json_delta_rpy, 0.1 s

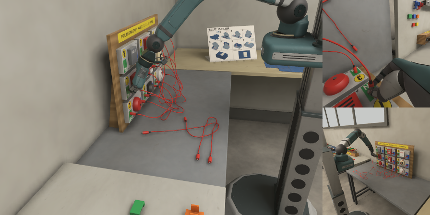R 681 304 1011, 68 -31 -66, -13 84 -53, 1, tips 17 36 124, 16 58 126, 7 45 63. Base. Camera 155 1236 1442, 34 -83 -45, -93 -36 -4

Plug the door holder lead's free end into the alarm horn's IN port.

{"arm": {"position": {"x": 0.9, "y": -0.2, "z": -0.9}, "rotation": {"roll": 1.2, "pitch": -1.8, "yaw": -0.2}, "grip": 0.00}}
